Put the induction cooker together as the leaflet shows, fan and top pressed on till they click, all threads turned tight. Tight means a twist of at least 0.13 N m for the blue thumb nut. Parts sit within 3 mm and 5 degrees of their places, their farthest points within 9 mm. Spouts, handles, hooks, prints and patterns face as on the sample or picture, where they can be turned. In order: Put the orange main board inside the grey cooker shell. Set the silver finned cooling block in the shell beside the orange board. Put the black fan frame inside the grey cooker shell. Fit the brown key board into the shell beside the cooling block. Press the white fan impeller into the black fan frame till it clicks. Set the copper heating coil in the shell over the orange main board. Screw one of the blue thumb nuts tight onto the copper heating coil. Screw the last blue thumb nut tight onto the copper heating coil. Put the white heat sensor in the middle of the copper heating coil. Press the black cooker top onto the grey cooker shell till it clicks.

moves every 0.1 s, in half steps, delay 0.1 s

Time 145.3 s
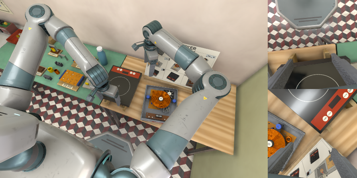C561 R515666381500600499474501596100e564607312 L460678331501600501406501535100e400585385

R391502555502404500500
R390512553502406502500
R394526553502408502500
R407546545500420502500
R426558534502436500500
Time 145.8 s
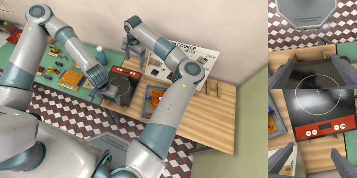C561 R494667392500600499421500561100e547607326 L460678331501600500406501535100e401585385

R452558521502460500500
R475546511502478500500
R490528503
hold
hold
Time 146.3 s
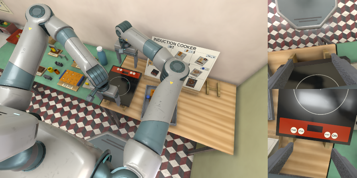C561 R485677397500600499406500535100e537613331 L460678331501600500406501535100e401585385

hold
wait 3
R502498498 L502500498
hold
hold
R501504496 L502506500
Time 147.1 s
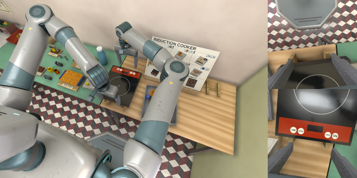C561 R485678398500600499406500535100e538613331 L460678331501600500406501535100e401585385

R499514494 L502514500
R499530494 L502530502
R499542494 L504542501
R499546490 L505546503e509534507
R498542486 L503542508e505528505
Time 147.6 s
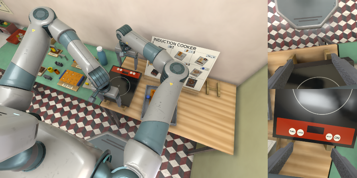C561 R485683397500600499406500535100e538615331 L461683331501600500406501535100e402588386

R496526482 L504526514
R493514479 L506514517
R491504479 L507504519
R490502473 L509502523
R488504473
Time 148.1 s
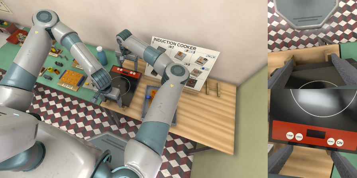C561 R485687396501600501407500536099e539618330 L461687332500600499407500536100e402591386

L509502525
hold
R486504474
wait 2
R486498474 L509494525
R486490474 L509484525
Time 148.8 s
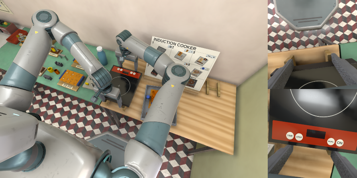C561 R485687396501600503407500536099e540618330 L461687332500600498407500536100e402591386

R490482469492504503500 L505476524506502497500
R493476465492508503500 L497468523506508497500
R500478456494516503500 L489470522506516497500
R505484449494524503500 L481476523508524497500
R510492442494532503500e532494483 L473484524508532497500
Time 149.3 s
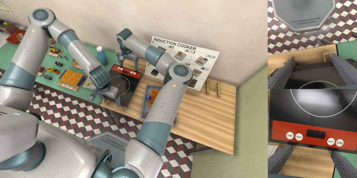C561 R487683394501600502409500542099e542617329 L458684332499600497409500542100e400589386

R511496436492538503500 L467488527508538497500
R511498432492542503500 L466490529507542495500
R510498428493544505500 L466492531505544495500
R508498426495544505500 L470492534505544495500
R506500426495546505500 L473492538505544495500
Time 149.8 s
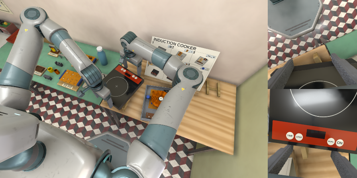C561 R493683386502600502424500565100e550615324 L449683334498600498424500565100e391588387

R504500429495546505500 L477492541505546495500
R503500431495546507500 L482492545505546493500e439496500
R501498433495546507500 L488492548505546493500e441494500
R499498436495546507500 L493492551505546493500
R496498438497546506500 L497492555505546493500
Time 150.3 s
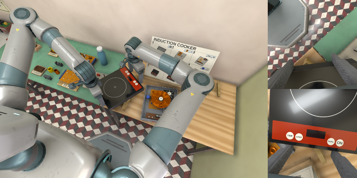C561 R498683375503600501447500585100e558615317 L441683339497600498447500585100e380588388

R494498440497546506500 L502492560505546493500
R490498445497548506500 L507492564503546492500
R489498447497548506500 L511492565503548492500
R485496450499548506500 L515492567503548492500
R484496454499548508500 L522490570503548492500
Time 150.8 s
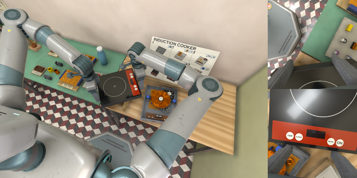C561 R503683366503600500476501597100e565616312 L437683349497600499476501597100e369589388

R480496458499548508500 L526490571503548492500
R479496463501548508500 L530490573503548492500
R475496467501546508500 L534492570503546492500e492504499
R474496471501544508500 L538494568501544492500e500502500
R472496476501542508500 L541494561501542492500
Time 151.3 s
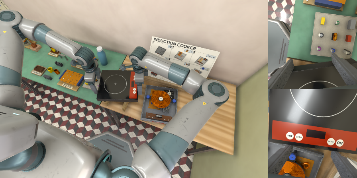C561 R505683358503600499507501600100e569616307 L437683363497600500507500600100e362590387

R471500480501538508500 L542498553501538492500
R468508486503530508500 L540504541501530492500
R468514490503522508500 L536512527501522492500
R469518496503514508500 L534514512501514492500
R470516500 L531514502
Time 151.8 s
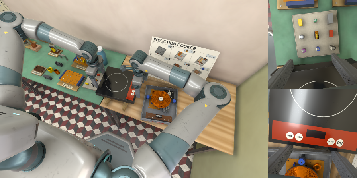C561 R504686354503600498528501596100e571618305 L439685373497600500528500596100e362592387

R470510504
hold
hold
hold
R480502503 L519498493
R490500501 L510498497
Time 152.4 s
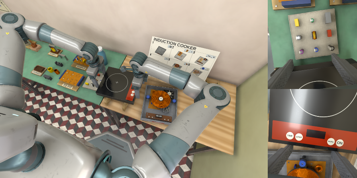C561 R504687354503600499530501595100e571619305 L440687374497600501530500595100e362593388

R500498498 L500500500
R510496497 L492500501
L490500501
hold
R503496495
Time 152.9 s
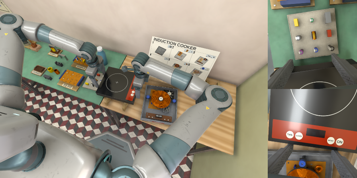C561 R505687354500600499530501595100e573620303 L439688374500600500530500595100e359594387

hold
R502498498
hold
R502496498 L500496500
R500488498 L498488500
R500474500 L500474498500498500500
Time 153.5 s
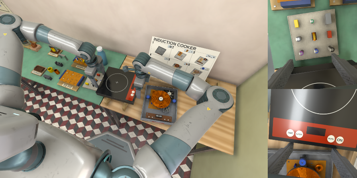C561 R506687353500600499530501595100e573620302 L438688375500600500530499595100e358594387

R495452507500492500500 L503452492500492500500
R490436517500482500500 L509434481500482500500e507458493
R477438537500458500500 L523436461500458500500e526454496
R463450556500434500500 L536448441500436500500e548454499
R453468573500416500500 L546466425500418500500e567460503
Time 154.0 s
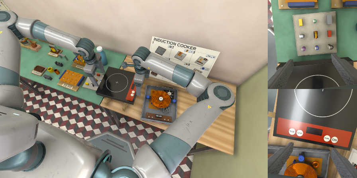C561 R504678356499600499522501597100e572615304 L440679373501600501522499598100e359589386

R448480580500408500500 L551480418498410500500
R449490584502406500500 L553488416498406500500
R447494582502406500500 L553494414498404498500
R449498582502406502500 L551496414500404498500
R447498582502406502500 L551500414500404498500e593480497
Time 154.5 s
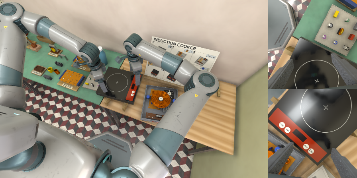C561 R495674371500600499464501593100e559612317 L449675358500600501464500593100e373582386

R449502584502406502500 L551502414498406500500e600476492
R449504582502408500500 L551504416498408500500
R453508573502414500500 L548508423498416500500
R460512562502426500500 L541512434500426498500
R470514546502446502500 L529516450500444498500
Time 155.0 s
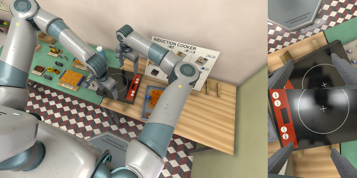C561 R486675388500600498416501554100e544612327 L459675341500600501416499555100e393577384

R480516531502464500500 L519516465500462498500
R490512515502480500500 L509512481
hold
R498502500 L501502496
hold
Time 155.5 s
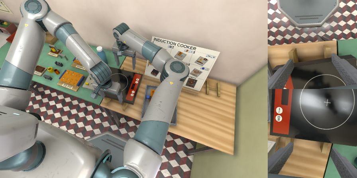C561 R482678394500600499405500531100e538613331 L463678335500600501405500531100e402577383

hold
R500504498 L500506500
R499512496 L500514500
R499528494 L500530502
R497542494 L500542502
R497548492 L503546506
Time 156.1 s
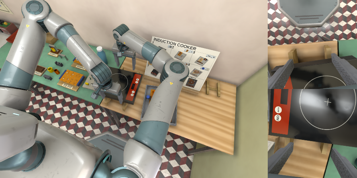C561 R482680394500600499405500530100e538615331 L463680335501600500405500531100e402579383

R496542488 L503542510
R496526482 L504528514
R495514476 L504514518
R493504477 L507504519
R490502473 L507502523
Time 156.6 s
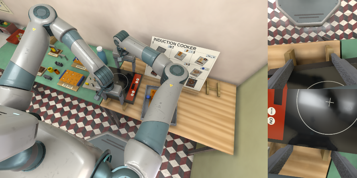C561 R481687393500600500405500531100e539619330 L463687336500600500405500531100e403585385

L507502525
hold
hold
hold
R488498473 L507494525
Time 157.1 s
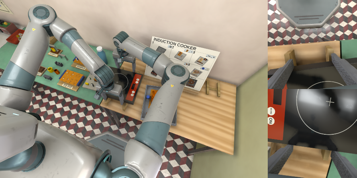C561 R481687393501600502405500531100e540619330 L463687336500600498405500531100e403585385

R490492471 L509484525
R499484466492502503500 L511476521506502497500e493478495
R510478458492508503500 L512468516506508497500
R527478446492516503500 L517470510508516497500
R544484435494522503500 L521476503508522497500
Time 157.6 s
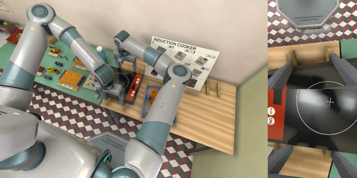C561 R483684391501600502406500534100e541618329 L463685335499600497406500534100e403583384

R558490423494530503500 L526484498508530497500
R571494414494536503500 L532488496506536497500
R578498407492540503500 L536490495506540497500
R579498402493542505500 L540492495505542495500
R579500400493544505500 L544492498505544495500
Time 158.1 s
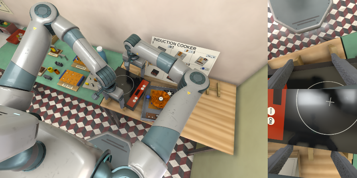C561 R498683381502600503416500555100e555617320 L466683331498600498416500555100e408582383

R579500400493544505500 L547494502505544493500
R577500403493544505500 L551492505505544493500
R574500405495544505500 L556492509505544493500
R572500407495544505500e569500416 L560492512505546493500
R573500411495546505500 L567492515505546493500
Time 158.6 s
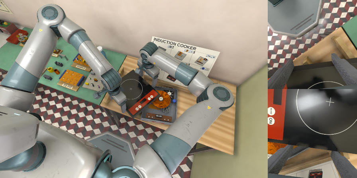C561 R518683365502600502437500578100e572617304 L472683328497600498437500578100e414583381

R569500414495546505500 L571492520505546491500
R567500416495546507500 L576492522503546492500
R564500421495546507500 L578490526503546492500
R562498423497546506500 L583490529503546492500e535508487
R561498427497546506500 L587490530503546492500
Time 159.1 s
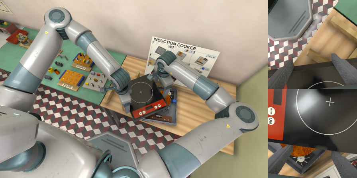C561 R536683351502600501464500593100e585617285 L481683329497600499464500593100e420586380

R559498431497546506500 L593490532503546492500
R556498436497546506500 L598490535503546490500
R554498440499546506500 L600490537503546490500
R549496443499546506500 L602490537501546490500
R545498447499544506500e520498429 L601492533501544492500
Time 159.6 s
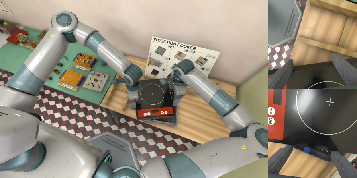C561 R553683339503600500495500600100e592617266 L494683335496600500495500600100e427589377

R536508455499538506500e516498439 L597502527501538492500
R523520463501532506500 L588514522501532490500
R505532477501522506500 L568528513501522490500
R488540489 L551534505
R477538497 L536532497
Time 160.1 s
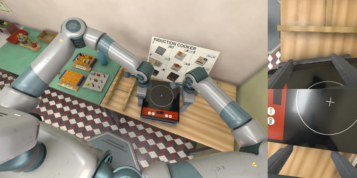C561 R564687330503600499519500598100e596617253 L506687341496600500519500598100e434594375

R472528502 L529522494
L527510492
R468504504
hold
hold
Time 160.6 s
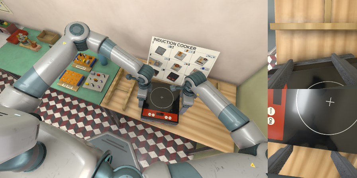C561 R565692329503600499520500598100e596619252 L507692341496600501520500598100e435598375

hold
R467498507 L523492491
R465500507501496508500 L521494489499496492500
R463502507 L521498489
R465504507 L521500491
R467506507 L523502493
R468506504 L525502493
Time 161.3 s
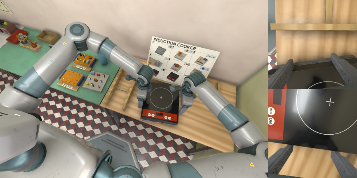C561 R565693330503600499519500598100e596620252 L506693341496600500519500598100e435599375

R468506504 L525502493
R468506504 L525502493e509502495
R466508505 L525504493
R466512505 L527506492
R466516505 L527512492
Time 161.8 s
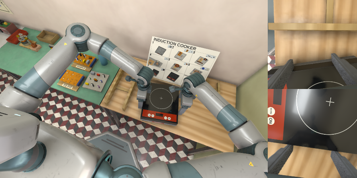C561 R565695330503600499519500598100e596621252 L506695341496600500519500598100e436600375

R466524505 L527518492
R464528505 L527522492
R464532505 L527526492501498492500
R464534505 L527528492
R464532505 L527526492
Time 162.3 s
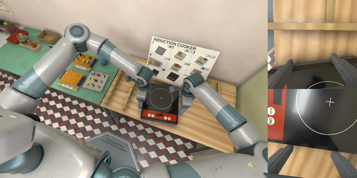C561 R565695330503600499519500598100e595621253 L506695341498600500519500598100e436600375

R464524505 L525518493
R466516505 L525510493
R466508505 L525502493
R466502505 L523496493
R466500505 L523494493
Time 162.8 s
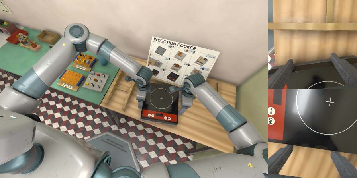C561 R565695330502600499519500598100e595621252 L506695341498600500519500598100e435601375

hold
hold
hold
R476498503 L515494494
R488496500 L505492495
